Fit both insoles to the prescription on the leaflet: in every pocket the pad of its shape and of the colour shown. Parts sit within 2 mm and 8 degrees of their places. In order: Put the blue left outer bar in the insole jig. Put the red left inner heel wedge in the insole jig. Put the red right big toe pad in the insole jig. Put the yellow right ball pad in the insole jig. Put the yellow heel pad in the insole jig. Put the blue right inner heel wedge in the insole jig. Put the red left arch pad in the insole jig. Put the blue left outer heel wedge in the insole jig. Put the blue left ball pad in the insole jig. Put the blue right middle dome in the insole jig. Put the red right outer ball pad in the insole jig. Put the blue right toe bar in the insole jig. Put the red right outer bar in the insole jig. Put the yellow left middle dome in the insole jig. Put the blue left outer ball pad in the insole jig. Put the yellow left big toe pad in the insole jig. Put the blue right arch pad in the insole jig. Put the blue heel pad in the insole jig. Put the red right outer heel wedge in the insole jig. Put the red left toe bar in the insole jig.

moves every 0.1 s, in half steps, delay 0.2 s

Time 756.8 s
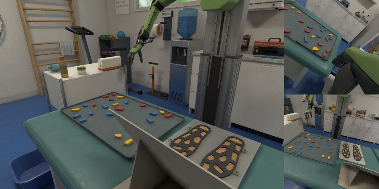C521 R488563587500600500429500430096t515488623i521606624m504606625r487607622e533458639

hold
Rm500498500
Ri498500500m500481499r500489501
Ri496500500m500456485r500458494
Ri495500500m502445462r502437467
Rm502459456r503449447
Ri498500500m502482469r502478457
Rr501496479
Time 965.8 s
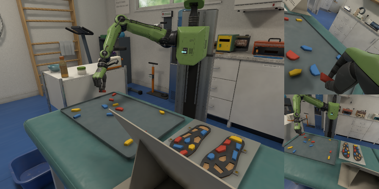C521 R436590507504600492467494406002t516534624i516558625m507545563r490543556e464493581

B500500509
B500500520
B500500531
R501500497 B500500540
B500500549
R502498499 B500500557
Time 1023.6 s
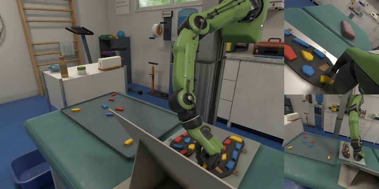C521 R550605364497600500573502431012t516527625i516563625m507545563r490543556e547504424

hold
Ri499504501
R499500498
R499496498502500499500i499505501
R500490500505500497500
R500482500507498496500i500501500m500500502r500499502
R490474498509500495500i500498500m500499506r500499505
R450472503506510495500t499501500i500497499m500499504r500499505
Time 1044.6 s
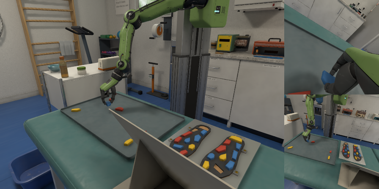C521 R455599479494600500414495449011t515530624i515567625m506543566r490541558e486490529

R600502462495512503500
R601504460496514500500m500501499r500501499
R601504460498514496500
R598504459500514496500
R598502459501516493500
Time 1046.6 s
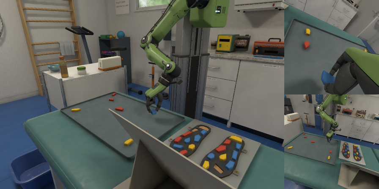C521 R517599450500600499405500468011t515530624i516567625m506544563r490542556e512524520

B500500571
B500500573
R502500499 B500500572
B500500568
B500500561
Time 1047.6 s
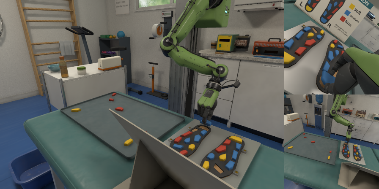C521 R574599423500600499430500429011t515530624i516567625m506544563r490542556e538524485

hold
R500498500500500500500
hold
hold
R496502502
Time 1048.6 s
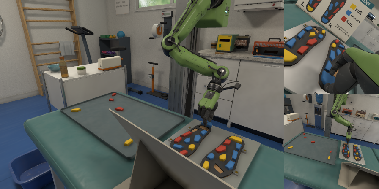C521 R570602424499600498427499431011t515530624i516567625m506544563r490542556e536523486

R502508499
R502506499
R500506500
hold
hold
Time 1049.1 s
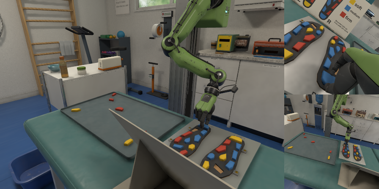C521 R569605424500600499427500432011t515530624i516567625m506544563r490542556e537524486

hold
Rt500505499i500495499
Rt500499500i500499500
Rt500499500i500501500
Rt500498500i500503500
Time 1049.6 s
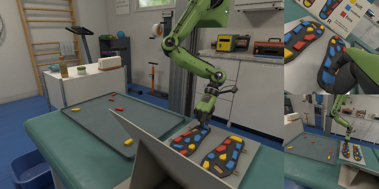C521 R569605424500600499427500432013t515528624i515567625m506544563r490542556e537524486

Rt500498500
Ri500502500
hold
hold
Ri500501500
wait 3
R500496500
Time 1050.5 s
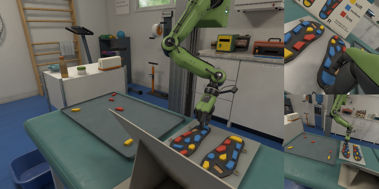C521 R569605425500600500427500432017t515526624i515570625m506544563r490542556e537524486

R500492500
R500486500499498503500t500498500i500499500m500499504r500499504
R500480500m500500506r500498506
R506474486496496502500t500498500m500500506r500498508
R512474458496490505500i500501500m500500506
R516480444496486505500m500500502r500500504
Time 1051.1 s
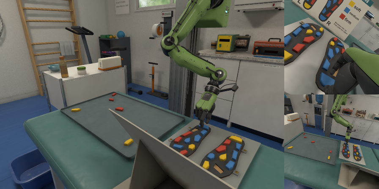C521 R569602424499600498427498431018t515524624i516570625m506544568r490541560e536522485

R515486450496488502500m500500502
R508492467498492501500m500500502
hold
Rm500500502
Rm500500502
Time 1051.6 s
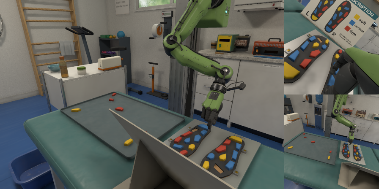C521 R572598413497600495434494425019t515524624i516571625m506543572r490540566e539522480

hold
B500500498
B499500493
B498500484
B497500474
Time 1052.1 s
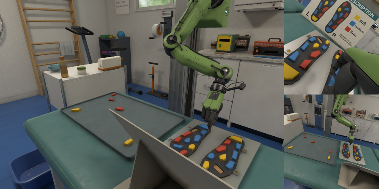C521 R571598413497600495434494425019t515524624i516571625m506543574r490540566e538522480

R498500501500500500500 B497500466
R498500501 B496500459
R498500501 B495500452
B494500445
B494500439
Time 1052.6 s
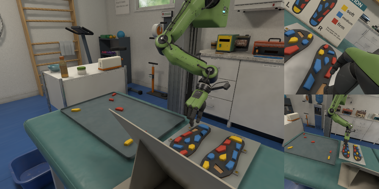C521 R550598420496600496424494435019t515524624i516571625m506543574r490540566e526522491

B494500434
B493501428
B492501425
R499498503 B492501422
B492501421
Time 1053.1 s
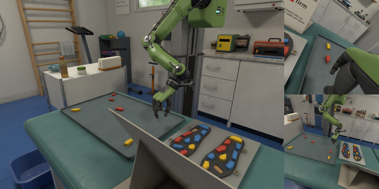C521 R513598441495600497410494457019t515524624i516571625m506543574r490540566e509522515

B491501419
B491501420
B492501420
B493501422
B492501424
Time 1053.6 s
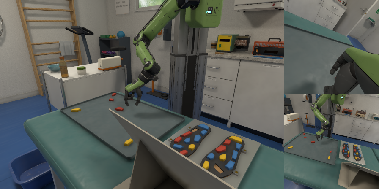C521 R479597477494600498401494486019t515524624i516571625m506543574r490540566e498522549

B492501429
B493501433
B494501437
B495501443
B495501449
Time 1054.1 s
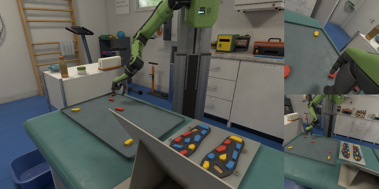C521 R459597515494600500401494513019t515524624i516571625m506543574r490540566e496522580

R499500498 B495500457
B496500465
R501498497 B498500472
B499500480
B499500489
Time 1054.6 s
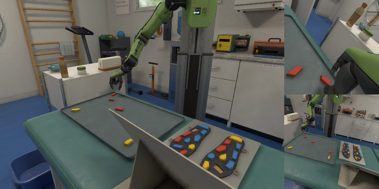C521 R453597540494600501404494529019t515524624i516571625m506543574r490540566e500522598

hold
hold
hold
R488520495499500498500i499499500
R480538492500502496500t500504499i500496499m500500499
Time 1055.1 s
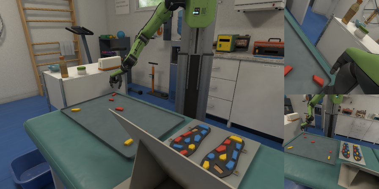C521 R452597542494600501405494531019t515524624i516571625m506543574r490540566e500522600

R483538493500502496500t500502500i500498500m500501500
R491530496498500496500t500502500m500501500
R497522499t500505499i500495499m500500499r500500499
R498518501499500498500t500500501i500499500m500499500r500500501
R498512501499500498500t500504499i500496499m500500499r500500499
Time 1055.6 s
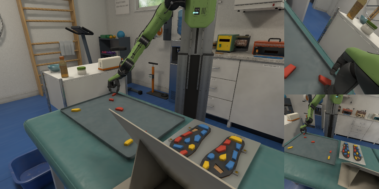C521 R449606541498600500405498531015t515527624i515568625m506544574r490540565e502526594

R499508498t500499501i500501501m500500501r500500501
R500504500t500498500
hold
hold
hold
Rt500504500i499496500
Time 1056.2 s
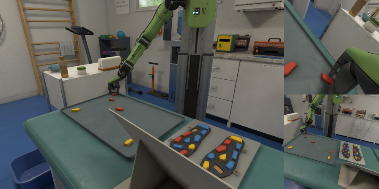C521 R449609541499600500405499531015t515526624i516568625m507543574r490540566e503527593

Ri500495500
Rt500504500i500495500
Rt500504500i501494500
Ri500495500
Rt500503500i500494500
Rt500501500i500497499
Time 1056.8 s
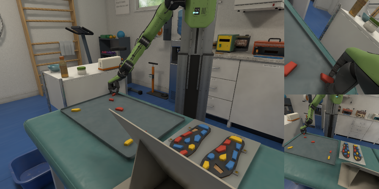C521 R449609541499600500405499531007t515531624i516561626m507543574r490540566e503527593

Rt500505498i501493497m500500499r500500498
Rt501510497i502490496m500500497r500500497
Rt501512496i502490496
Rm500500497r500500497
R500496500i501491497m500500497r500500497
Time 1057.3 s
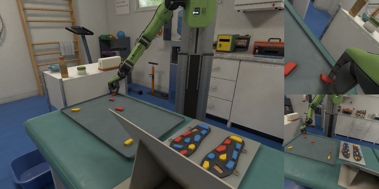C521 R449608541499600500405499531005t515531624i516558625m507544572r490540564e503527593

R500490500501500502500t501511497m500500497
R500480500m500500497r500500497
R502474495502504504500
R508472476499522503500m500500497r500501497
R514470452497542499500
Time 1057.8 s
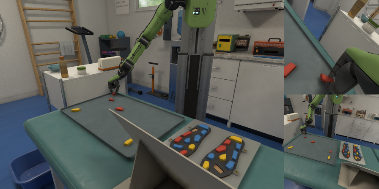C521 R449605541498600501405497532004t515532624i516559625m507544568r490540560e502526594

R520474443496552497500m500500497r500501498
R523480443496556497500
R524488447497556495500m500501498r500501499
R528492445497556495500
R533496442497556495500
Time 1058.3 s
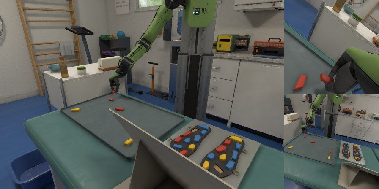C521 R453599528499600498427500568004t515532624i516559625m507544564r490542557e504533574

R536500439498556496500
R540504437500556496500
R545504434501556497500
R548502432503556501500
R548500435505552502500
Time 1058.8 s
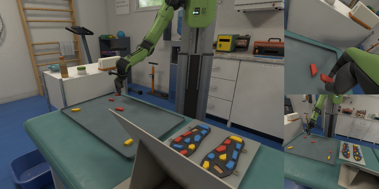C521 R463599511501600497473504596005t515532624i516559625m507545564r490542556e508532546

R542498447506540504500
R531496464505528504500
R516498483502514504500
R504500495500504500500
hold
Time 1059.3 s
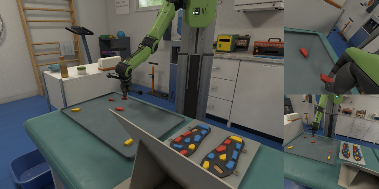C521 R474599497498600501512500599005t515532624i516559625m507545564r490542556e511525527

hold
hold
hold
R500498500 B500500502
B501500511
B503500524
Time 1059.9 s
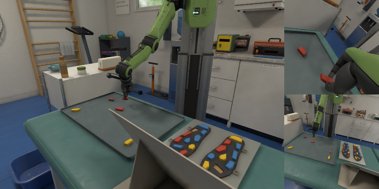C521 R474599497498600501512499599005t515532624i516559625m507545564r490542556e511525526

B505500536
R503500496 B507500546
B508500556
B509500564
B509501570
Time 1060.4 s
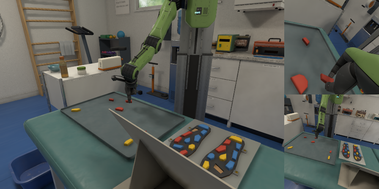C521 R484599480498600500500500600005t515532624i516559625m507545564r490542556e518525511

R503500501 B510501574
B510501575
B510501575
B510501573
R500498500 B510501569
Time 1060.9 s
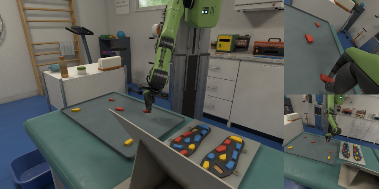C521 R513599447498600500472499596005t515532624i516559625m507545564r490542556e538525487

B509501563
B507501555
B506500545
B505500534
R498500501 B503500524
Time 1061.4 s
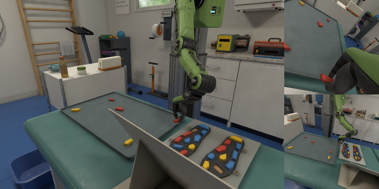C521 R545599426498600499450499587005t515532624i516559625m507545564r490542556e558525472

B501500512
R496500502
hold
hold
hold
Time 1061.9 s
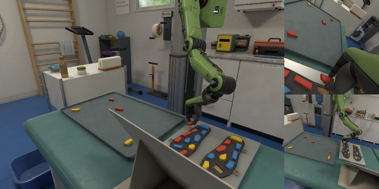C521 R553599423498600499445499583005t515532624i516559625m507545564r490542556e562525469

R520512494498498496500
R535524489495496491500
R528524493
R508516498498500496500
R499510498
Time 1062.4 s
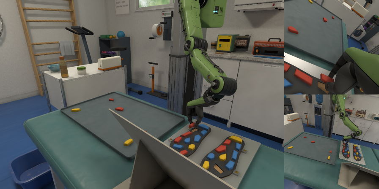C521 R558602421502600498443503582005t515532624i516559625m507545564r490542556e566523467

R499508498
R500508500
R502506499
hold
R500502500
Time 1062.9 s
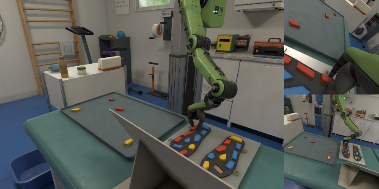C521 R558605421503600497444504583005t515532624i516559625m507545564r490542556e567522465

R500502500500500500500
hold
hold
hold
hold
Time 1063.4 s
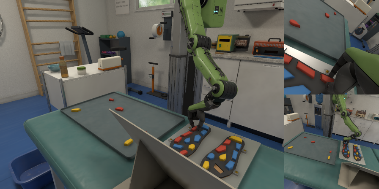C521 R558605421503600497444504583005t515532624i516558625m507545564r490542556e567521465

hold
R501502502
hold
Rt502512497i501492498m500500499r500501499
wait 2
Rt501506499i501496499
Rt499500500i500500499m500500501r500499501
Rt500499500i500502500
Rt500498499i499503500
